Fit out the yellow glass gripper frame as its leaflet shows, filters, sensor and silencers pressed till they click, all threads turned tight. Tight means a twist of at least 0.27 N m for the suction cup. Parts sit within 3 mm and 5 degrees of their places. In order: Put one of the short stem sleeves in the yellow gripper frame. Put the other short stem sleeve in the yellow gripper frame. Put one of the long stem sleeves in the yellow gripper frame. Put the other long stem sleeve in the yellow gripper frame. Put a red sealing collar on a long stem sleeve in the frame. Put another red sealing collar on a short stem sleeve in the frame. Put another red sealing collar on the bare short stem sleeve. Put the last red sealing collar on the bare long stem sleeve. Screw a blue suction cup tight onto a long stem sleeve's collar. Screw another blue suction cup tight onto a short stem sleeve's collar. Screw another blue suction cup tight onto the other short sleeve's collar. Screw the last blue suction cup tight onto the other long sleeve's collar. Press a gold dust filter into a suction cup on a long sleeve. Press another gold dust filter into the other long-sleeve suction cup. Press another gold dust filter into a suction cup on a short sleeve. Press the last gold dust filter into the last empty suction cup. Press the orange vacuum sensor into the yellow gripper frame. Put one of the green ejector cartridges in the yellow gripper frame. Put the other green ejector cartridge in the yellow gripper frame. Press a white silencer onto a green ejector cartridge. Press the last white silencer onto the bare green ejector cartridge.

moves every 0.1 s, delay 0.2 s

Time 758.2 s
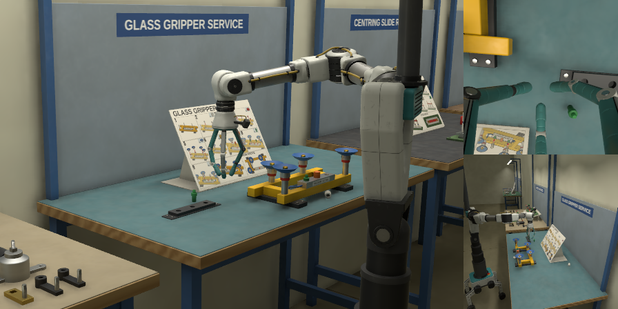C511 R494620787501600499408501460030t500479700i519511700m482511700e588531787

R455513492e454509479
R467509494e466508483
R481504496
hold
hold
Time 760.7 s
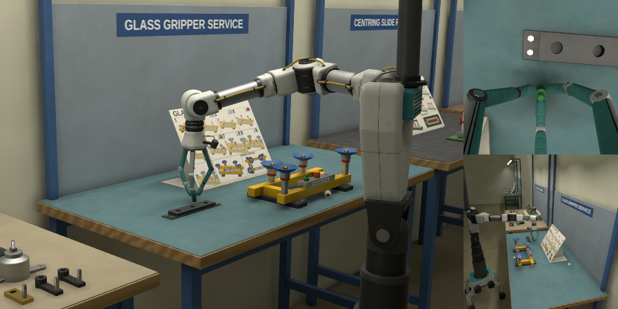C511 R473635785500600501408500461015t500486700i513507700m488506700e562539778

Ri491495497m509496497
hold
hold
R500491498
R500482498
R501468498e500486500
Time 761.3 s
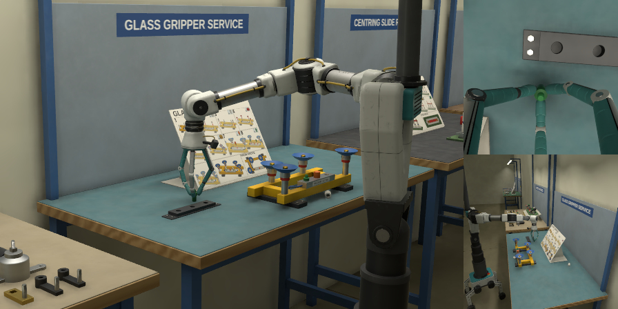C511 R473635785500600501408500461014t500486699i512507700m489506699e562539778

R502457499e505480501
R508449500e510476503
R517445503
R532451508
R545461512499501499500
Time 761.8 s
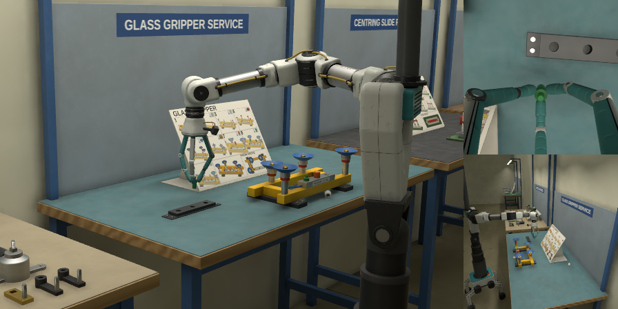C511 R473622785500600501408500461014t500486699i512507700m489506699e565532778

R555474515499502499500
R559482517500503499500
R561488518500503499500e560502517
R562490517500503499500e559504514
R562491517500503499500e558507511
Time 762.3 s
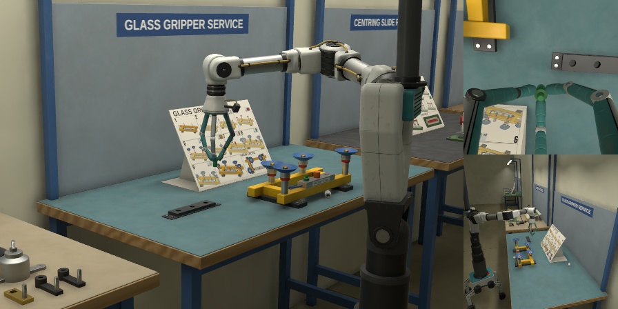C511 R492607790500600500407500462014t500486699i512507700m489506699e584527786

R562492517500503499500e558510508
R561492517500503500500e560510504
R562492517500503500500
R562492517500503499500
R562491517499503499500
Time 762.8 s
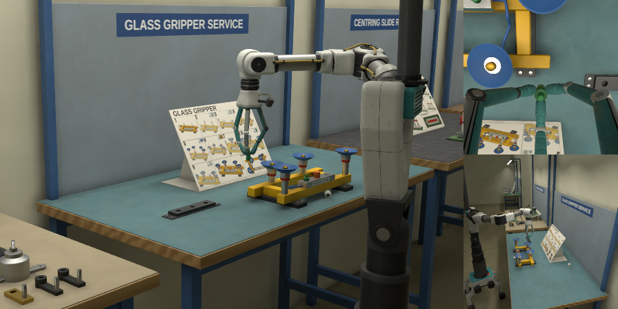C511 R519603798500600501406500467014t500486699i512507700m489506699e611529790

R562492517500503499500
R562492517500503499500
R562492517500503499500
R561492517500503499500
R562493517500503499500
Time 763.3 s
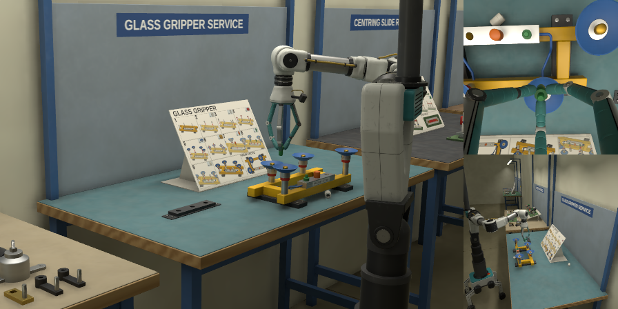C511 R546600806500600500404500471014t500486699i512507700m489506699e636538788

R562495517500503499500
R560504517500503499500
R555516515
R541530511e530521481
R526540506500501499500
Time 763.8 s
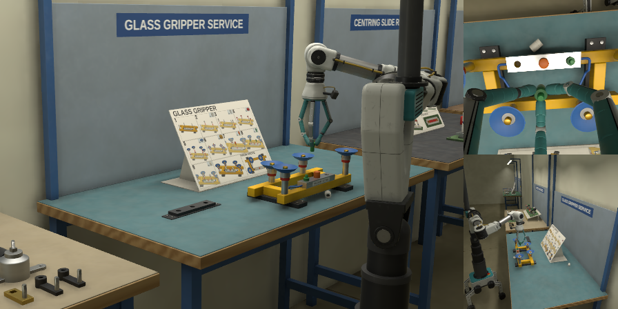C511 R573599814500600500403500475014t500486699i512507700m489506699e656548780

R512539503
R505531500
R502518499
hold
hold
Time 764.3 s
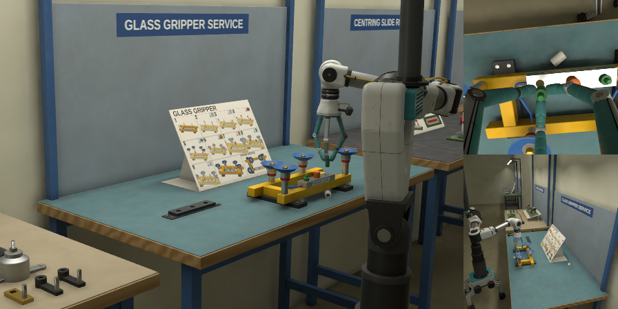C511 R584614817501600500403501477014t500486699i512507700m489506699e664554774

hold
hold
R500503500
R499508501
R499511501
R499511500
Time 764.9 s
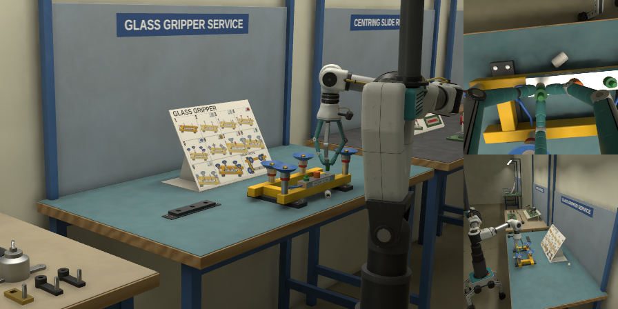C511 R584616817501600500403501477014t500486699i512507700m489506699e665554774

R500513499501500501500
R500516498
R501512498
R501506498
hold
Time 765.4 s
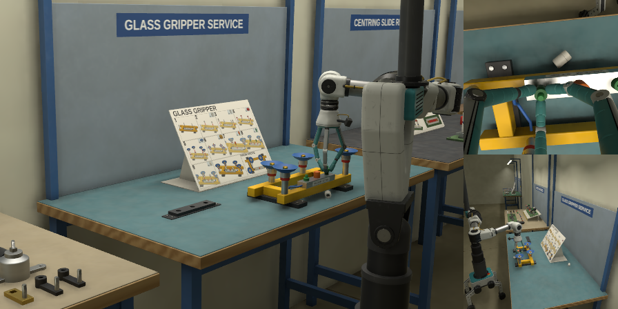C511 R584622818500600500403500477014t500486699i512507700m489506699e665554774

hold
Rt500505499i493497498m507497498
Rt500502499i497499499m502499499
Rt500499500i501500500m499500500
Rt500499500i501501500m499501500
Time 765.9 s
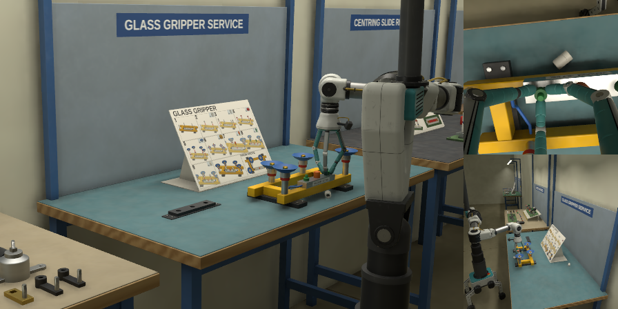C511 R584624818500600501403500477014t500486699i512507699m489506699e665554774

Rt500498500i502501500m498501500
Rt500498500i503502500m498502500
Rt500496500i504502501m496502501
Rt500496500i504502501m496503501
Rt500496500i504502501m496503501
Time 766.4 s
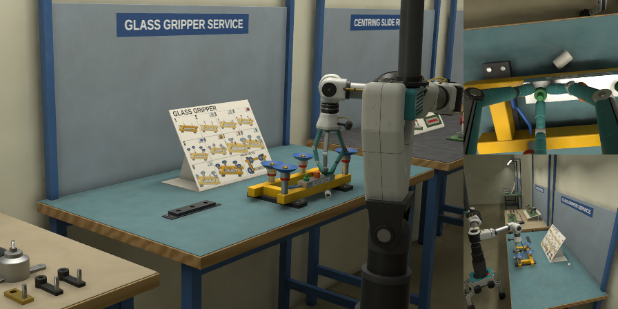C511 R584624818500600501403500477018t500484699i514508699m487507699e665554774

Ri505502501m496503501
Rt500501500i505502501
Rt500502500i504502501m496502501
hold
Ri503502501m498501500
Rm502499499
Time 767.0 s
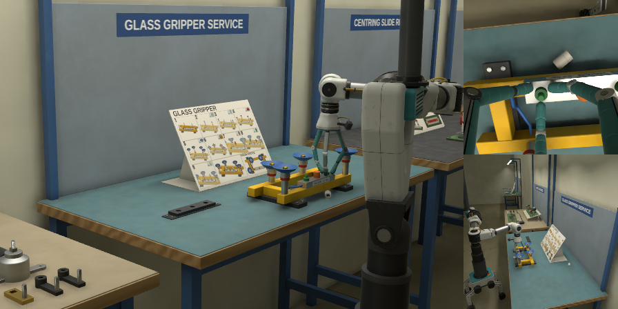C511 R584624818500600501403500477025t500481699i516509699m483510700e665554774

hold
Rm502499500
R500494499t500501500i503502502e498502501
R500484499e498502501
R502476496500503500500t500498500i504503501m497501500e500505499
R505472490500508502500t500497500i500500499e506505495
R508478484500514503500e512510490
R511488479501519504500i498499499
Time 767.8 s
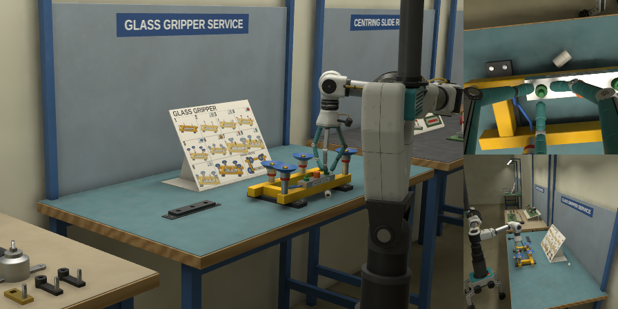C511 R584620818500600501403500478027t500482699i520511701m484509699e665554774

R511496477501522505500
R512501475501523505500
R512502476501523506500
R511504478502522507500e523518474
R508508481502522508500e522520473
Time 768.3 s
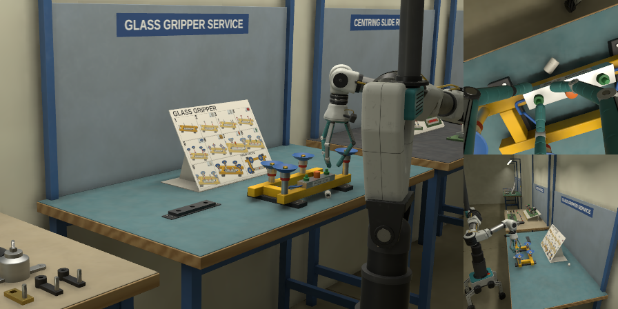C511 R587615810494600503400494504030t500479699i519511700m481510699e673560767

R505512484502521510500
R502516488502520512500
R499520493502519514500
R497523496503518515500e518525465
R495525498503517515500e515529464
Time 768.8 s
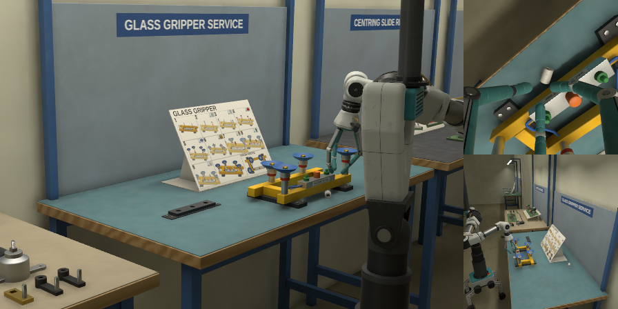C511 R590620803483598510409481536030t500479699i519511700m481510699e682567755

R495524498503516515500e514523465
R495522498503514513500e515511470
R497516499503510510500e511502479
R498508499502506506500e507499488
hold
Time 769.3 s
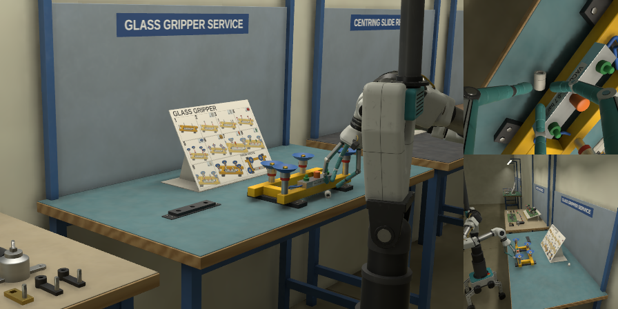C511 R587630803466592520427461556030t500479699i519511700m481510699e689576741

hold
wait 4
R499499500
hold
hold
hold
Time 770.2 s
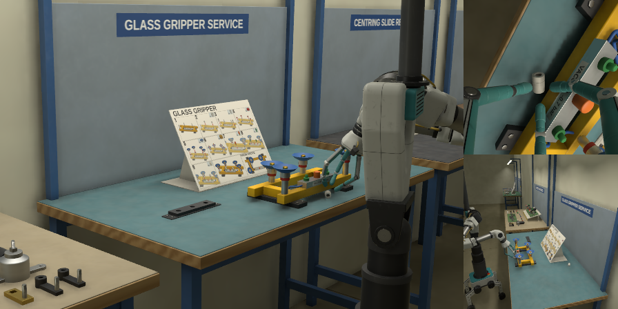C511 R586632803463590524432456559030t500479699i519511700m481510699e691576737

hold
R498504499
R497509499e501493504
R497512500e501489506
R497511500e502487506
R497510500e501488506
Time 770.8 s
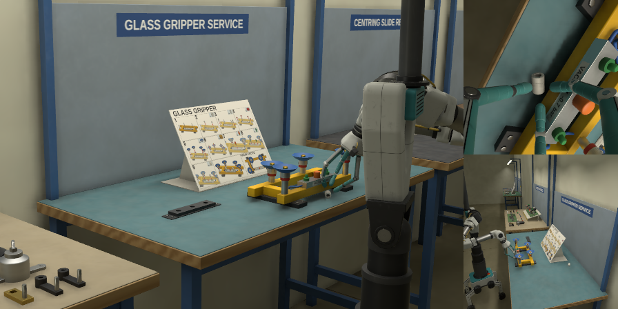C511 R586633804463590524432456559030t500479699i519511700m481510699e691575738

R497508500e500490506
R498506499e500493504
hold
Rt500499501
Rt500501501i498498500m503499500
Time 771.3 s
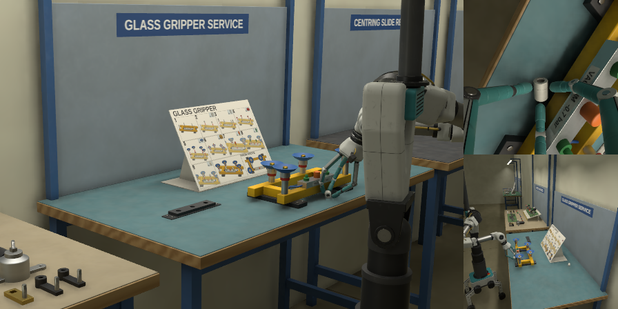C511 R585638804463590523432456559030t500479699i519511700m481510699e691571740

Rt500503501i496497500m504498500
Rt500504500i496497500m504498500
Rt500505500i496498500m504498500
Rt500502499i497499499m502499499
Rt500505498i492496497m507496497
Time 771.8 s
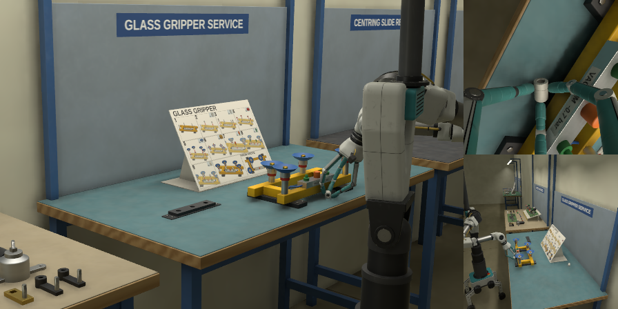C511 R585638804463590523432456559023t500483700i516509700m484509700e691570740

Rt500505498i492495497m508495497
Rm507496498
Ri495494498m504498499
Rt500505499i495493498m503499499
hold
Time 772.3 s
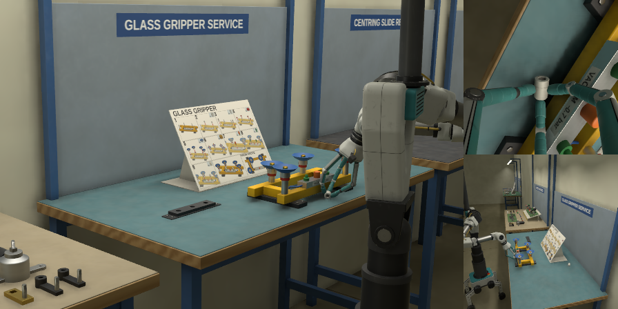C511 R585638804463590523432456559017t500485699i513509699m488507698e691570740

hold
R501498498500505498500i494492498m504499499
R503496498499511495500
R504496497499516493500i494491497
R505496496498519493500e490499515
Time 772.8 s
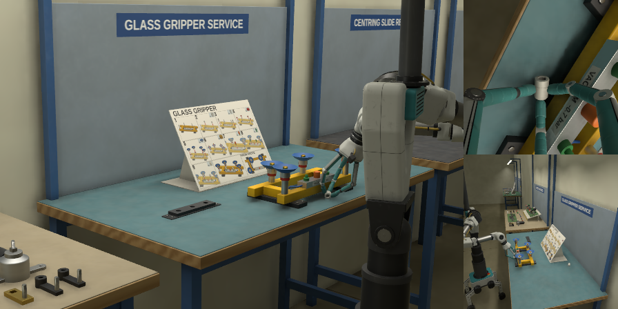C511 R585638804464590524433457561017t500485699i514509699m488507698e691570741

R505497496498521493500t500506498i493492497e489501516
R505498496497522493500m503498499e489501517
R505498497497522494500i492492497e487500518
R505499497497522495500i492492496e487500517
R505498497497522496500t500507498m504498499e488501515
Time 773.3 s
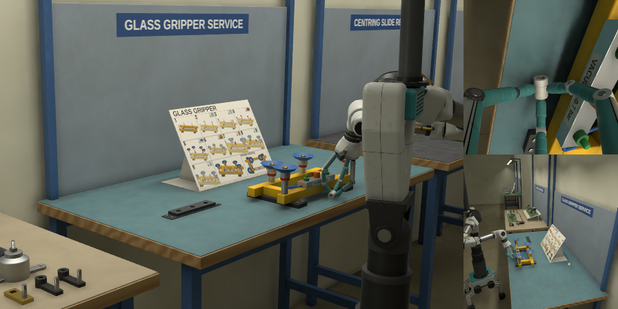C511 R589637803482594529450466580017t500485699i515508699m489507698e687570747

R505498497497522496500i491492496
R504498497498522497500e489493516
R504499498498522497500e490485518
R503499497498522498500e491480518
R502499497499522499500e490478518
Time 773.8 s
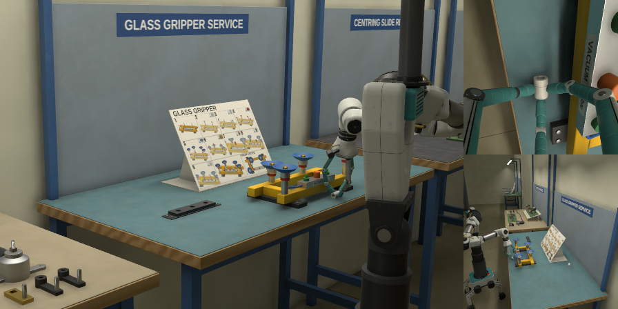C511 R592637802497596528478472593016t500485699i514508699m489507698e682569754

R501500497499520499500e491480516
R501501498500517500500t500506498i493493497m502498499e492481513
R500501499500511500500t500502499i498498499m501499499
Rt500499500i501500500m499500500
Rt500498500i501500500m499501500
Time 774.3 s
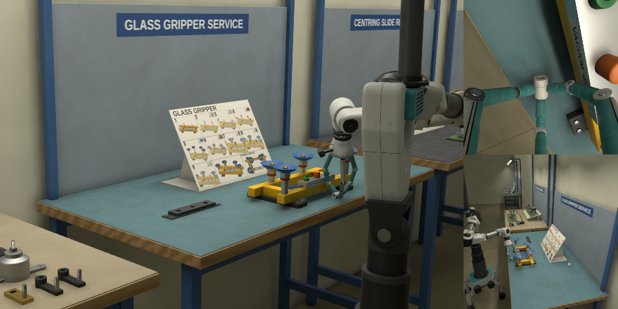C511 R593638801506596526506473596017t500485699i514508699m489507698e678560761

Rt500498500i502501500m498501500
Rt500497500i502501500m498501500
Ri502501500m498501500
hold
Rt500499500m497502500
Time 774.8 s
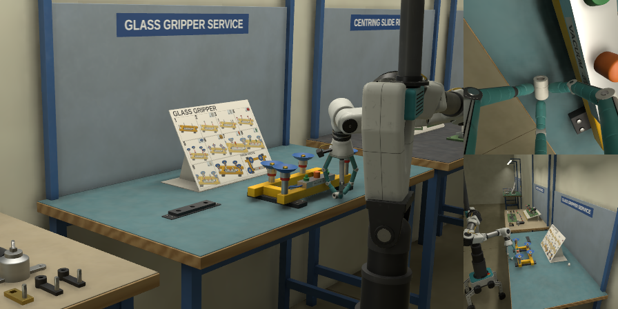C511 R593638801507596526509473596023t500481699i517510699m486508698e677559763

Rm497502500
Rm497502501
hold
Rt500499501
hold
hold
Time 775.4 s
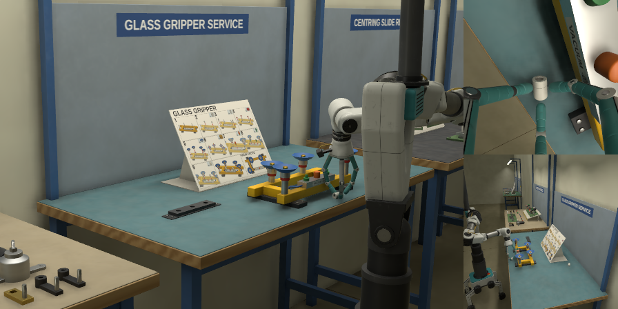C511 R593638801507596526508473596028t500480699i518510699m482511699e677559763

R500490498
R500482498t500498499i502501500m498501500
R501478499498497502500
R502480500495492504500t500499500
R503486501491486508500
R503491502489480511500e519514475
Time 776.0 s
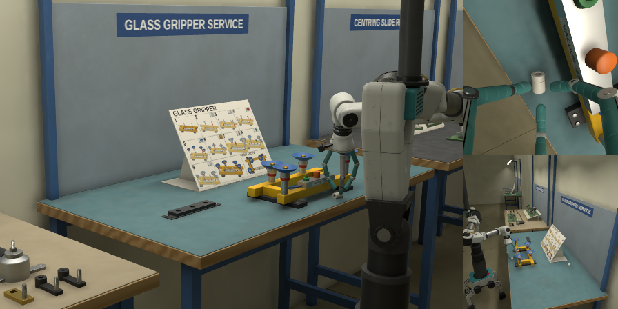C511 R593633801505597525507475597032t500477699i519511699m480512699e678559762

R504494503488477513500e519515474
R504496503489476515500e515515476
R504498503490477516500e513514478
R503499503491477517500e509514482
R503500502493477518500
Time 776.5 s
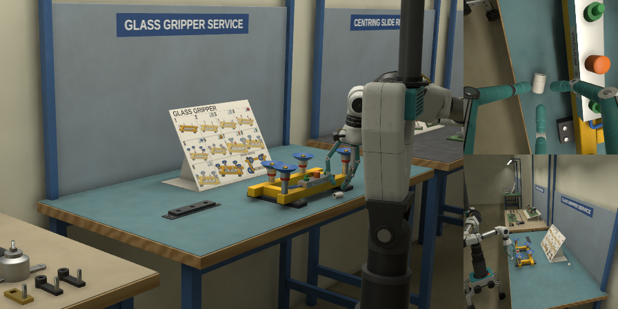C511 R593630801483598507480489597032t500477700i520511699m480512699e686564752

R503500502494477518500
R504501502495477519500e501517490
R503501503496477520500e497519494
R503502503497478522500
R503502502498479523500
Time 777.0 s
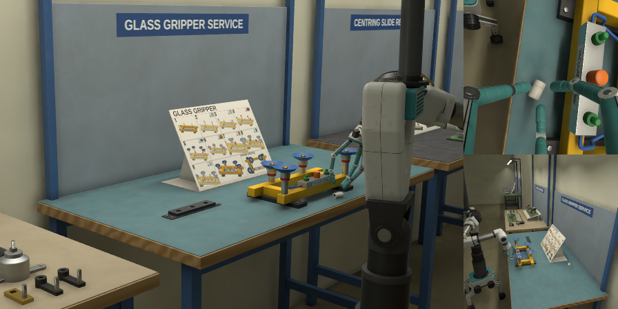C511 R593630801458590487451489586032t500477700i520511699m480512699e689570745

R503503502498480523500e490523500
R503503501499482523500
R501504502500484522500
R501504501501487519500
R501502500501491513500
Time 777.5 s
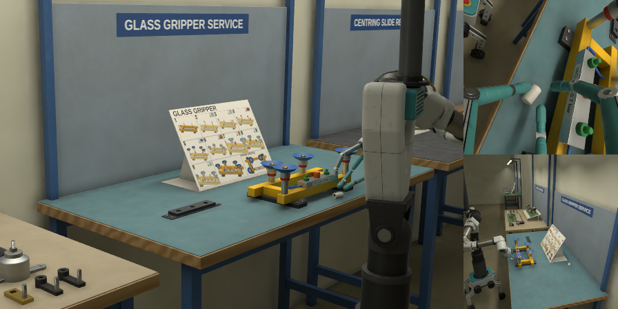C511 R593631801437571469434471569032t500477700i520511699m480512699e686579743

hold
hold
hold
hold
R499506500
R499514500500499499500
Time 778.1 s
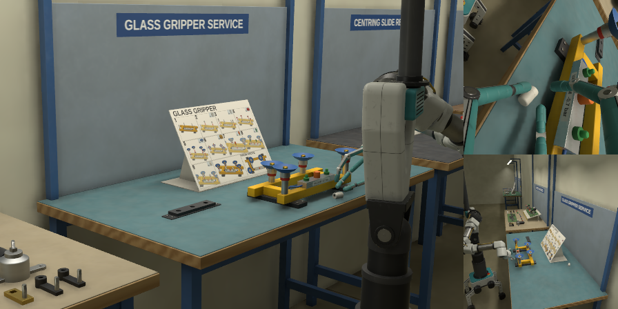C511 R593631801430561463432460562032t500477700i520511699m480512699e683584744

R499518500
R499518500
R500511499
hold
hold
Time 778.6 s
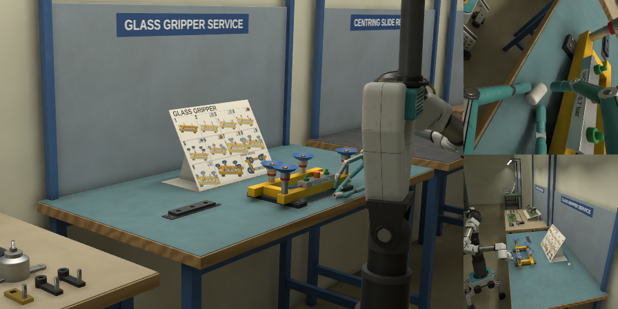C511 R593637802431562462431461561032t500477700i520511699m480512699e682584745

Rt500503500i498499500m502498500
R499499499t500505500i496498500m504497500
Rt500505500e496504502
Rt500505500i496498500m504498500
Rt500505500i496498500m505498500
Rt500500499m501500500
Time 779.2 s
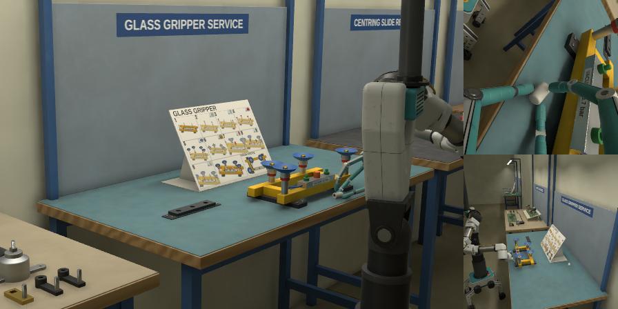C511 R593638802431562462431461561025t500482700i517509699m483509700e682585745

Rt500499499i496498500
Ri496498500m499499499
hold
Rt500499500i496498500
Rt500502500i497498499m504497499
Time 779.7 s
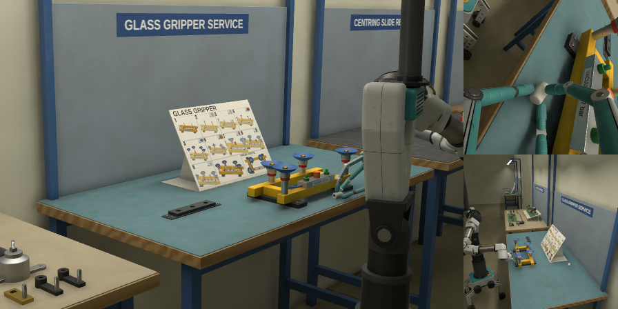C511 R593638802431562462431461561020t500482699i511506699m484510700e682585745

Rt500504499i495497498m507496498
Ri496498498m506497498
Rt500504499i495498498m506497498
Rt500505499i494497498m506496498
Rm506495498
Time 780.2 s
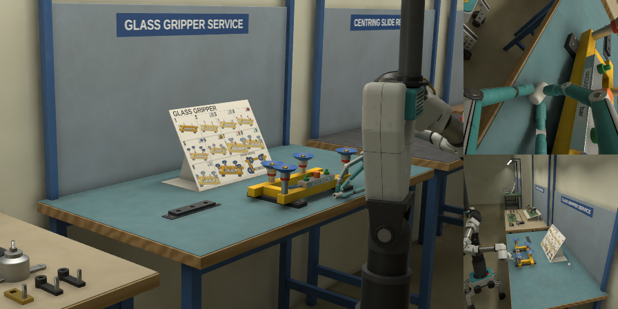C511 R593638802431562462431461561017t500483699i509505699m485509699e682585745

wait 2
R500491499
R500481499
R499467499
R497457500500500498500e501487508
R494454503500502489500e500476517
R491457505499504478500t500505498m507495498e497464527
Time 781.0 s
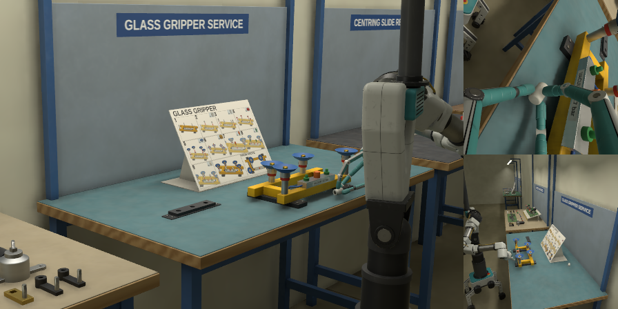C511 R593633802431562462431461561016t500483699i508505699m485509699e683583745

R487465507500507469500t500506498i495497498m508494497e491456536
R485471508500509464500t500507498i494497498m509493497e483453542
R484477508502511462500t500507498i493496498e476452544
R483481509503512462500t500506498i494497498e467454546
R482485509505513462500t500505499i497498499m506495498e458459546
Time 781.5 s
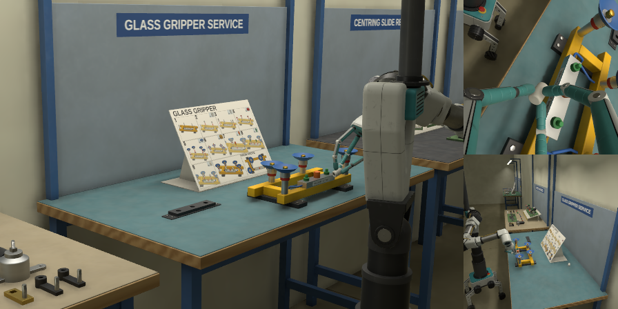C511 R591618805452581466427485567015t500484699i508505699m485509699e681569755

R481487510507514462500e450464545
R481489511509514462500m506494498
R481490511511514462500
R480491512512514463500
R480493513513513465500
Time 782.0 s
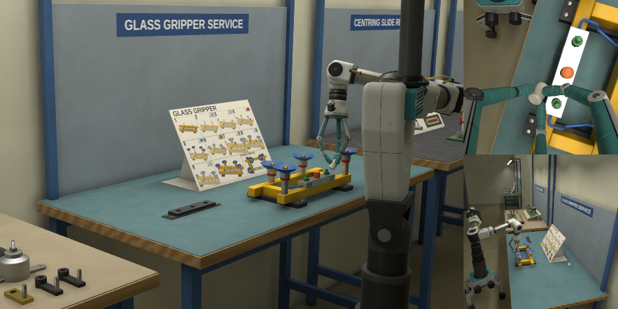C511 R587613810499597477443519580015t500483699i508504699m485509699e664551775

R482499512513511470500
R486505510511508477500
R492506505507505486500
hold
R500500499502501498500
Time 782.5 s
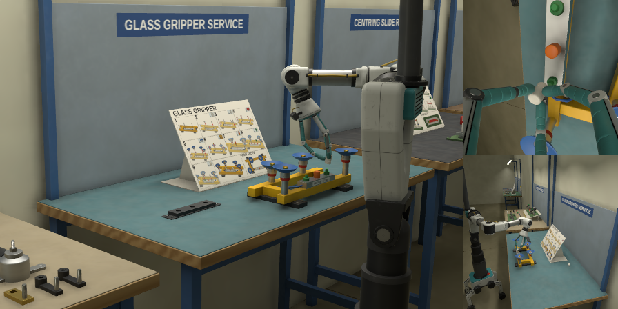C511 R582611817543590489471526592015t500483699i508504699m485509699e636541788

hold
hold
hold
hold
hold
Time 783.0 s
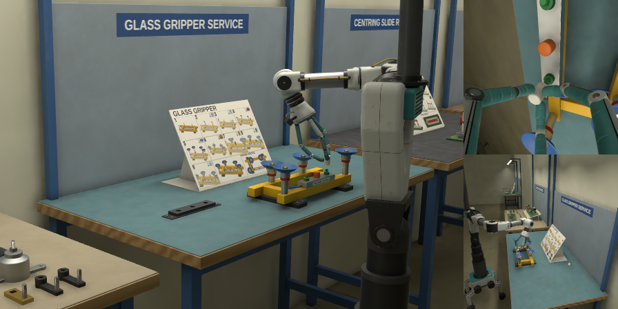C511 R581612818548587491474524594015t500483699i508504699m485509699e631540789

R502498498
hold
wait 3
R500502498
R499506498
R499508498
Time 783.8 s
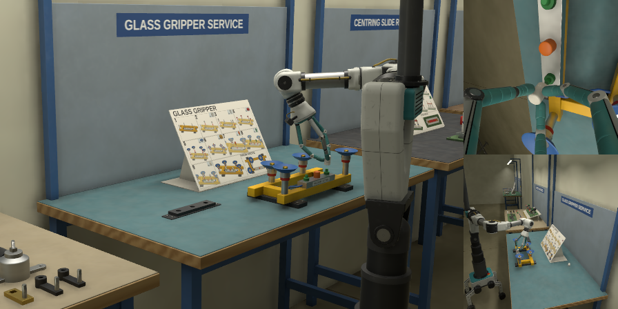C511 R582612818548587491474524593015t500483699i508504699m485509699e632540789

R499507498
R500506498
R501505498
R501505499t500505498i498499499m506493497
R501505499
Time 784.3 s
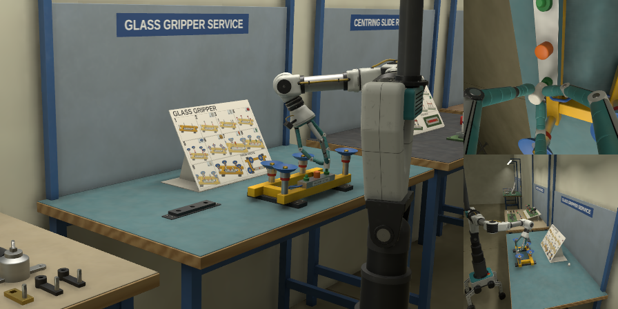C511 R581615818548587491474524593015t500483699i508504699m485509699e631541789

hold
hold
R500499498
hold
hold
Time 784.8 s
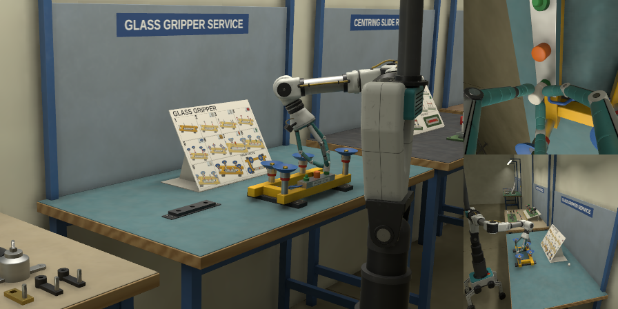C511 R581617818548587491474524593016t500483699i508505699m485508699e631541789

hold
Rm506495498
Rt500502499i499499499m503498499
Rt500499500i501500500m499500500
Ri501501500m499500500
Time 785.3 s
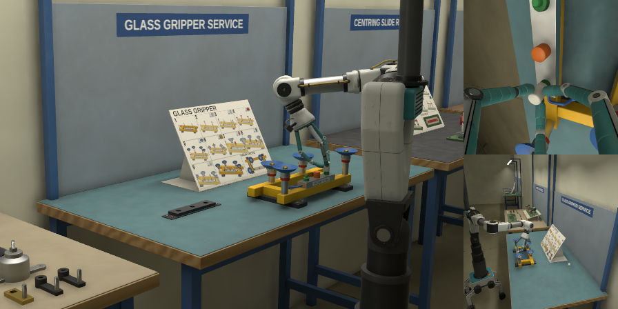C511 R581618818548587491474524593016t500483699i508505699m485508699e631541789

Rt500498500i502501500m498501500
Rt500498500i502502500m498501500
Rt500497500i503502500m497501500
Ri506503500m498501500
Rt500499500i507504501m500501500
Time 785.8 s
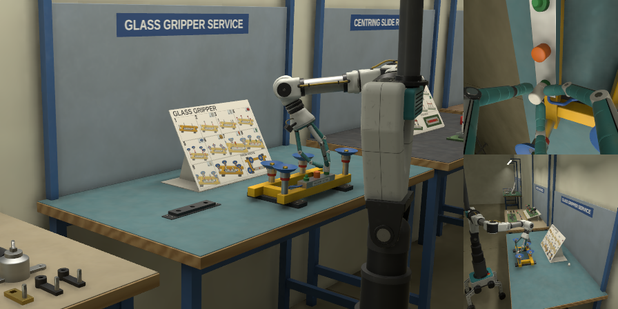C511 R581617818548587491474524593021t500480699i510506699m482510699e631541789

R501493498i506503501m501500500
R501486498
R502481498501500504500
R504481498502500509500i499500500
R507485498503500515500t500504500i496498500m504498500
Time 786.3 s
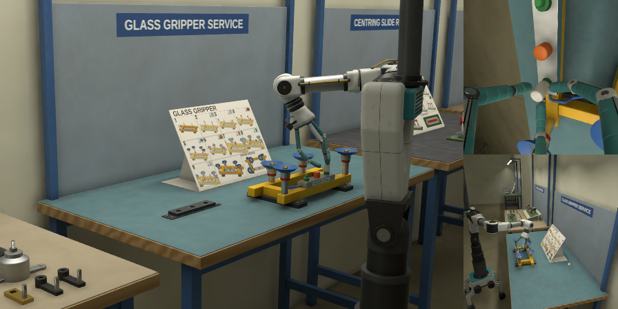C511 R581615818548587491474524594029t500479699i518510699m482511699e631541789

R510490497503500521500
R511495497504500525500t500503501i496497500m504498500
R511498496505500526500t500503501i496497500m504498500e558521474
R510500497504500524500t500504500i496498500m504498500
R507501497503500520500t500506500i496498500m504497500
